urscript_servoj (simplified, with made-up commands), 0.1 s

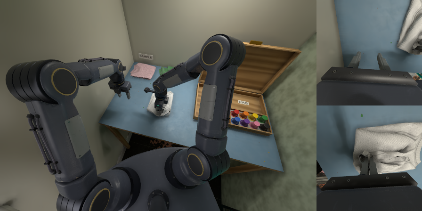R joints -6 41 4 109 -37 40 -20, 437 -140 38, 0 0 -100, 86 -50 0, 3. L joints -28 47 -14 82 -10 58 -7, 526 69 122, 0 0 -100, -50 -86 0, 49. Torso joints 465. Base. Head -15 57. Camera 41 -19 705, 52 -14 -84, -26 -97 0
right: servoj([-0.1059, 0.7195, 0.0687, 1.8941, -0.6384, 0.6905, -0.3523])
right: rq_move(248)
left: servoj([-0.4806, 0.8244, -0.2506, 1.4312, -0.1805, 1.0132, -0.1265])
left: rq_move(140)
set_torso([0.465])
set_base([0.000, 0.000, 0.0000])
set_head([-0.2613, 0.9951])

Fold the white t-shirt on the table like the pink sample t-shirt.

right: servoj([-0.1048, 0.7100, 0.0708, 1.8953, -0.6319, 0.6985, -0.3509])
right: rq_move(254)
set_base([0.000, 0.000, -0.0001])
set_head([-0.2586, 0.9951])
